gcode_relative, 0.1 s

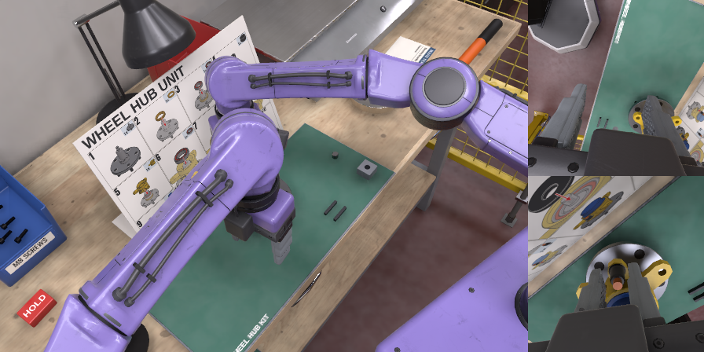R 607 39 116, 0 0 -100, -23 -97 0, 27. L 361 154 257, 0 0 -100, 93 36 0, 63. Base. Camera 40 319 888, 52 -30 -80, -57 -82 -7

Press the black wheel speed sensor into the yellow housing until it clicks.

T1 G91 G1 X-2.4 Y-0.5 Z19.6
